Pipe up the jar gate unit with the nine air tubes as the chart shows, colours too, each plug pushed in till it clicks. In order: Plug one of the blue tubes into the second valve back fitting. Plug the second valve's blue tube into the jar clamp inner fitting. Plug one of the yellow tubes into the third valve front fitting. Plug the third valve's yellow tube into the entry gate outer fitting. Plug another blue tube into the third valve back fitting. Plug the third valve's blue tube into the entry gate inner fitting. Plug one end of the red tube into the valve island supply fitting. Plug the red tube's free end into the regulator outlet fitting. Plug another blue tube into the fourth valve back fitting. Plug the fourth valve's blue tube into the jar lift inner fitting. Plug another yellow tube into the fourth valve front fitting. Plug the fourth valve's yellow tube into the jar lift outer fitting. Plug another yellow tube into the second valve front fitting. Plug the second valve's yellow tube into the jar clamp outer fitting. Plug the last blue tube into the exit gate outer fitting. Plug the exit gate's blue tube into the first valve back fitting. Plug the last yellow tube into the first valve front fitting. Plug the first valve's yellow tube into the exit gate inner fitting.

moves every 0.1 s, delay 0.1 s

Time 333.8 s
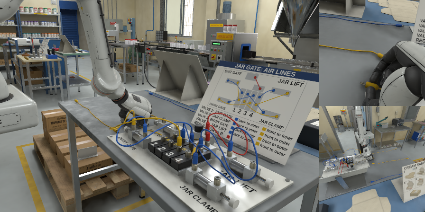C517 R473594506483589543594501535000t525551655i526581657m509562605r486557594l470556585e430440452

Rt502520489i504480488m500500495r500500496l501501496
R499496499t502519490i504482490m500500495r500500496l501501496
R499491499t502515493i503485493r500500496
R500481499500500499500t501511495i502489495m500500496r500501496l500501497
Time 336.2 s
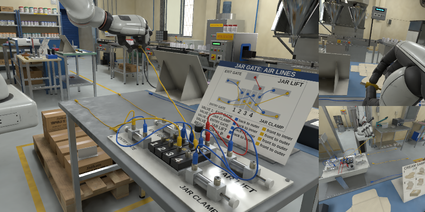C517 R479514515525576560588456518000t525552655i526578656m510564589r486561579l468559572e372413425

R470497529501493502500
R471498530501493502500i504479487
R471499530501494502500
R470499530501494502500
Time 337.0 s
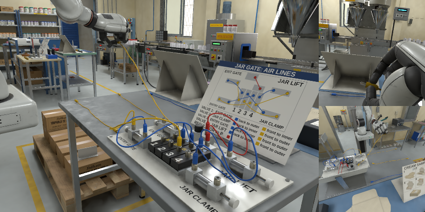C517 R453513542511575565586460532000t525552654i526578656m510564589r486561579l469559572e372413425

R471503529500494503500
R472507529500494503500
R473512528498495504500
R475516527498496505500
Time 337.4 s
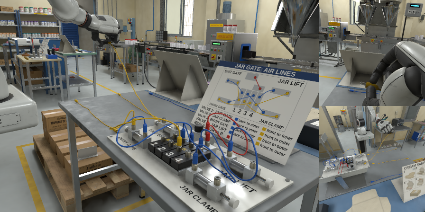C517 R440515555502575566585463539000t525552654i526578656m510564589r486561579l469559572e375413430

R476520526497496505500
R479525525496496504500
R482528523496497504500
R484531520495498505500
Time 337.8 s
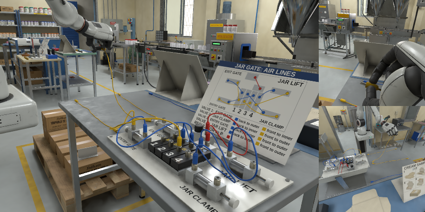C517 R430524567494579561584471545000t525552654i526578656m510564589r486561579l469559572e379414440

R485533518495499504500
R486534518495499504500
R487534518495499504500
R487534518496499503500
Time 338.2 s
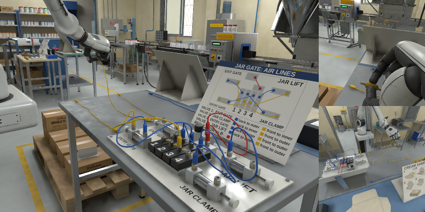C517 R423539576487583555585481549000t525552654i526578656m510564589r486561579l469559572e383419455

R487534517496499503500
R486535517496499503500
R486534518496500503500
R487534517496500502500
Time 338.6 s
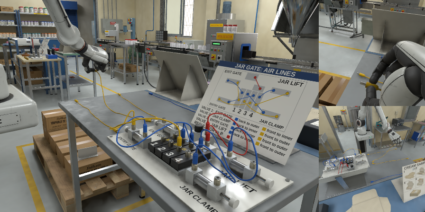C517 R416554585482585548585489552000t525552654i526578656m510564589r486561579l469559572e385426469

R487534517497499502500
R487535516497499502500
R489535515497500502500
R490537513497500502500
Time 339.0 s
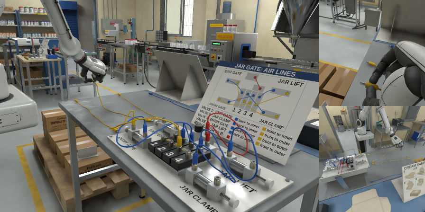C517 R410570593478587543584495553000t525552654i526578656m510564589r486561579l469559572e385435483

R492536510497500501500t504523486i504480488
R495533507498500501500
R498525503
R499518500
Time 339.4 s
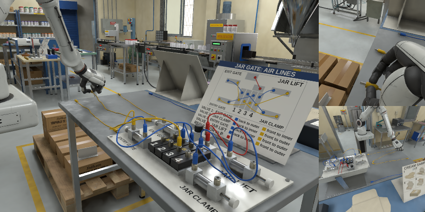C517 R406586598475589539584500554000t525552654i527578656m510564589r486561579l469559572e385446493

R500511499
R501506499t503522488i503481489
Rt503518490i502485492m500500499r500501499l500501500
Rt502513493i501489495m500501498r499501498l500501499
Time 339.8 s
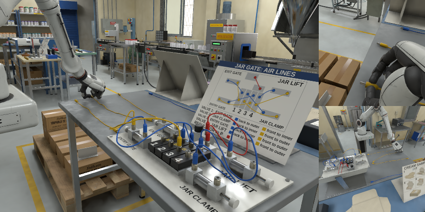C517 R406592598475589539584500554000t525552654i527578656m510564589r486561579l469559572e386451496

Rt502511494i501491496m500500499
Ri502491496r500500499l501500500
Rm500499501r500500501l501499501
hold
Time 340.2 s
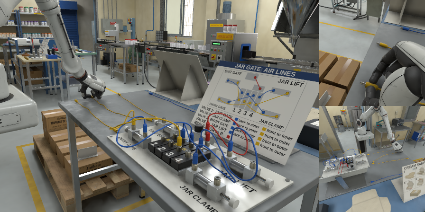C517 R406593598475589539584500554000t525552654i526579657m510565587r485562578l468560571e386451497

R500498497
hold
hold
R500499499
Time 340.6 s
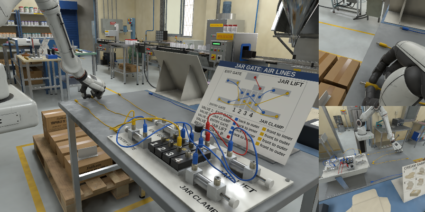C517 R406592598475589539584500554000t526552654i527579657m510564588r485562579l468559572e386451496

hold
Rt501509496i501493497
R500498499t500503499i500497499
Rt500499500i500501500
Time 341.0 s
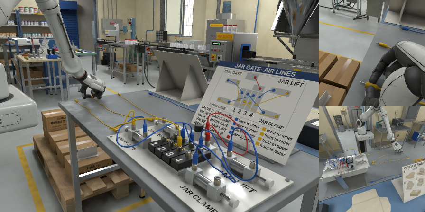C517 R406592598475589539584500554000t525552655i526579657m510564588r485562579l468559572e386451496

R500497499t500499500
R500496499t500498499i500502499
R500495499t500498499i500502499
R500491498t500494500i499507499m500499503r500499502l500499502
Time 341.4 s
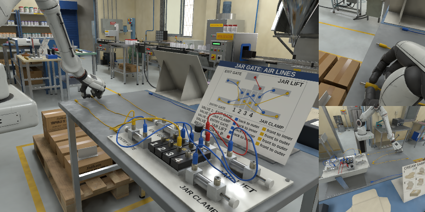C517 R406592598475589539584500554002t525550654i526581657m510564588r485562579l468559572e386450496

R500479498500499499500t500493501i499508500m500499508l501496504
R500466498501499498500t500496501m499499508r500499506l501499506
R499454498503497495500t499499500m499500509r500497510l502497505
R500447498504494491500m499500508l501499508
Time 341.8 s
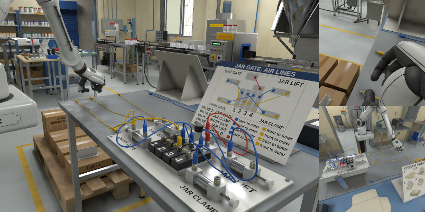C517 R406581598477589540584497555011t525543655i525589657m509563596r486560584l469557577e385445492

R504445495504492488500m500499507r500500504
R509448490504493487500m500500503r500500503
R517455482502494486500m500500502l501500502
R525463474500495485500r500499502
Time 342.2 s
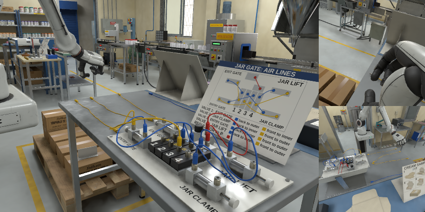C517 R409558595490589544575478562011t524544655i525590657m509562604r486558592l469555583e382432479

R532475468498497484500r500499502
R536486464496498484500m500500501
R538495463494498483500
R539498463493498483500
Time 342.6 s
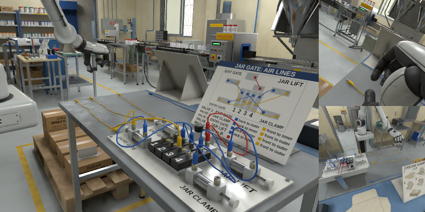C517 R424548581510591540565464567011t524544655i525590657m509562605r486557594l470555584e383424467

R537500464492498483500
R538500463491498482500
R536499464491499483500
R536499464490499483500
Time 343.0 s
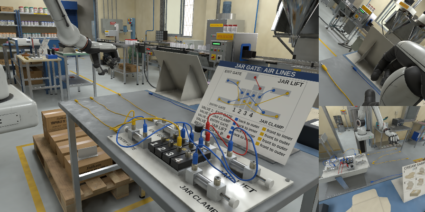C517 R441548564532590529552458574011t524544655i525590657m509562605r486557594l470555584e385421460

R536500465490499483500
R536500465490500483500
R536500465489501484500
R537501464488501485500
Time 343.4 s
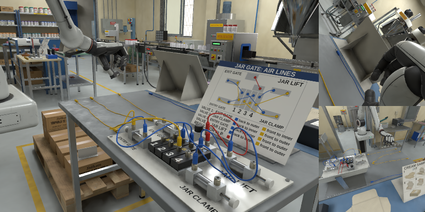C517 R458547548553583517540458581011t524544655i525590657m509562605r486557594l470555584e388420457

R537505464487501486500
R536511464486501486500
R535520466485501487500
R533529469484501489500
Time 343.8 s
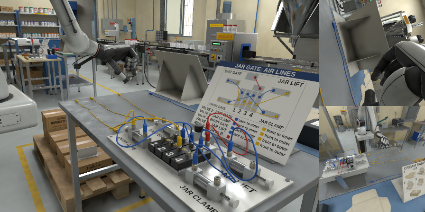C517 R474550532569572501533468589011t524544655i525590657m509562605r486557594l470555584e393421456

R528537474483500492500
R523544478483499493500
R520548481485498495500
R517549483487498496500
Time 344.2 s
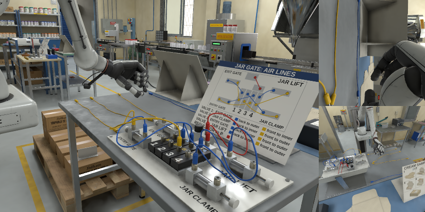C517 R487567520577562485529488595011t524544655i525590657m509562605r486557594l470555584e405429465

R512540487491499498500
R508531490494500499500
R504516495
hold
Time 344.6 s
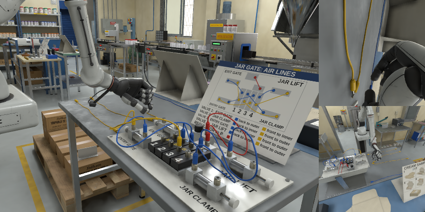C517 R492583514579557478527500596011t524544655i525590657m509562605r486557594l470555584e416442474

hold
hold
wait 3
R500500500
hold
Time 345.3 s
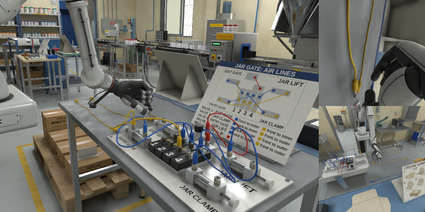C517 R492583515579558478527499596011t524544655i525590657m509562605r486557594l470555584e417443475

hold
hold
R499497498500497500500
R500495498500493500500
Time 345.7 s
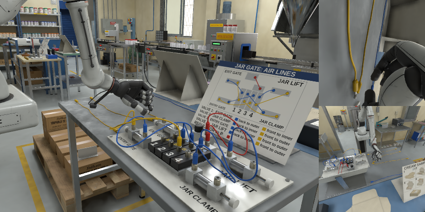C517 R492583515579558478527500596011t524544655i525590657m509562605r486557594l470555584e417443475

R501496498500488500500
R501498498500485500500
R501501497500487500500
R501503498501491500500
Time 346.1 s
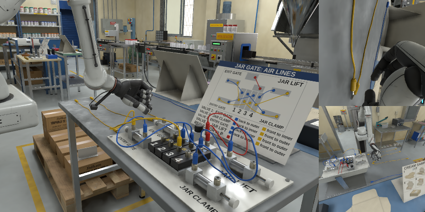C517 R492582515582557492509500600011t524544655i525590657m509562605r486557594l470555584e420441470

hold
hold
hold
R500499499500499500500
hold
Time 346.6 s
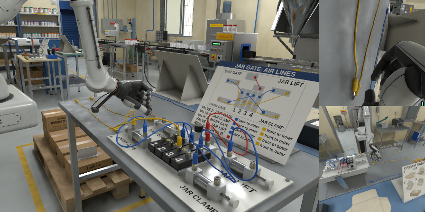C517 R492583516582557497504499600011t524544655i525590657m509562605r486557594l470555584e423442468

hold
R498501501500508500500t500503500i500497499
R496503502500516501500t500502500r500500499
R493504503500519500500t501507498i501493497m500500497r500500497l500501498
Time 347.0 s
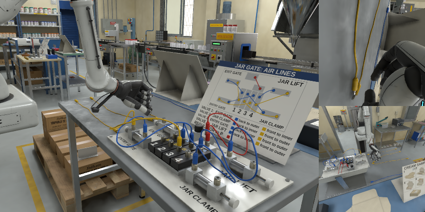C517 R493584515582558494507499600010t524544655i525589657m509562605r486557594l470555584e422442469

R493504503499519500500t500499500i500499500m500500501r499500500l500501500
R494504503499518500500t500504498i500495498m500500498r500500498l500500499
R495503503499518500500t499499501i499501501m500500502r500500502l500499501
R494504502499519500500t500502500i500498500m500501500r501500500l501500500
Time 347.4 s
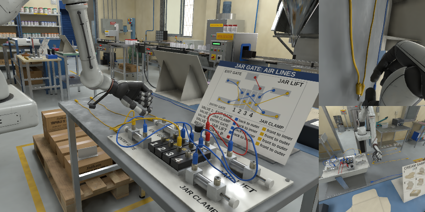C517 R491586516576558472534500594005t525547654i526585656m509561604r485557593l469556584e415445478

R494505502500517500500t500499501i500502501m500500502r500500502l501500501
R494509501500511500500t500499501i500501501r500500501
R495511500m500500501
R497510499
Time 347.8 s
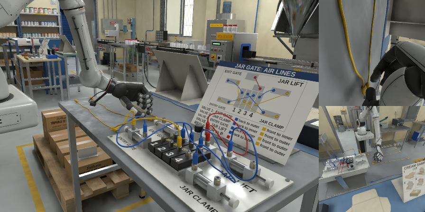C517 R488589516567559455555500583004t524548654i526586656m509561605r486557594l470556584e411449486

R499507499
R500505499
R500503499
hold
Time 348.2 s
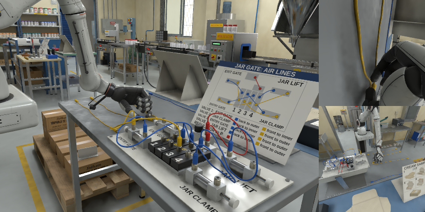C517 R488592516568558455556500583005t524548655i525586657m509561605r486557594l470555584e411453488

hold
Rt501505500i501495500
hold
Rt501505500
R499501497t500503500i500494500
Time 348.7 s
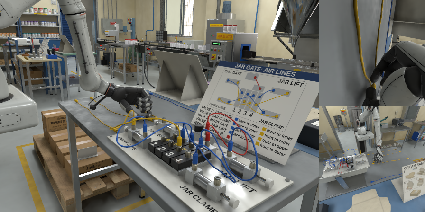C517 R488592516568558455555500583000t524551655i526584657m509561605r486557594l470555584e411453488

Rt500503500
Rt500503500i500494500
R499501498t500503500i501494499
R497498497t500504500i501494499
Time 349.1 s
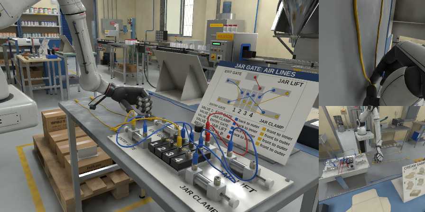C517 R488592516568558455555500583000t524555655i526580658m509561605r486557594l470555584e411452488

R494495496t500504500i501494499
R491494496t500504500i501494499
R489497496t500501499i500498498
R491500497t501507496i502492495m500500498r500500498l500500499
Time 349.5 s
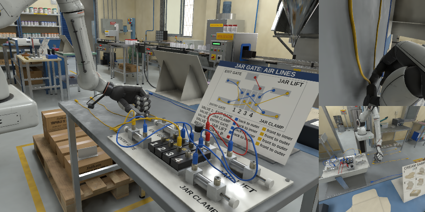C517 R485591515568558455555500583000t524557656i526576659m509561605r486557594l470555584e410451487

R493502497t502513493i503487492m500500495r500500496l500500496
R496504498t502516491i503483490r500500496l501500496
R499504499m500500495r500500496l501501496
R500503499m500500496r500500496l501501496
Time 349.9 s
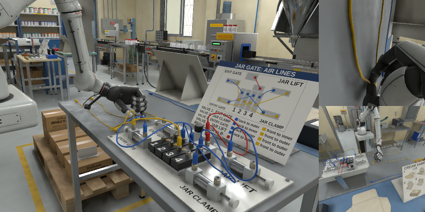C517 R482592515568558455555500583000t526558655i528575657m509561601r486557590l470556581e408451488

Rm500500496r500500496
Rm500500496r500501496l500501497
Rm500500496r500501496l500501497
Rt501515492i502485491m500500497
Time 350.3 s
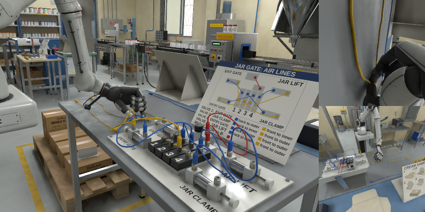C517 R482592515568558455555500583000t525558655i528575657m509562596r486557585l470557577e408451489

Rt501509495i501491494m500500501r500500501l501499501
R500501498t500496498i499505498m500500507r499500505l501498506
R500500498t500486502i499514499m500500506r500499505l500499505
R500499499t500485501i498515500l500499503
